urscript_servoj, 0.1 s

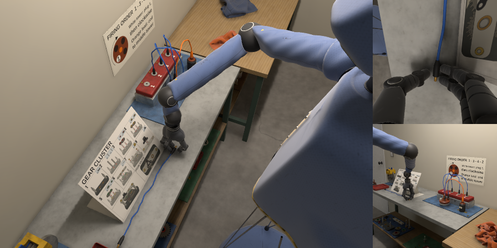R joints 68 14 -104 87 -69 -21 143, 660 51 802, 0 0 -100, 95 33 0, 21, tips 0 -22 176, 15 21 178, -15 21 178. Torso joints 923. Base. Camera 2 592 2148, 43 -41 -80, -69 -72 -1
servoj([1.1894, 0.2517, -1.8233, 1.5268, -1.2058, -0.3610, 2.4961])
rq_move(220)
set_thumb([0.000, -0.022, 0.176])
set_index([0.015, 0.021, 0.178])
set_middle([-0.015, 0.021, 0.178])
set_torso([0.923])
set_base([0.000, 0.000, 0.0000])

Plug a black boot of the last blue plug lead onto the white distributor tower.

servoj([1.1834, 0.2327, -1.8210, 1.5157, -1.2100, -0.3635, 2.5040])
rq_move(219)
set_thumb([0.000, -0.023, 0.177])
set_base([0.000, 0.000, -0.0001])
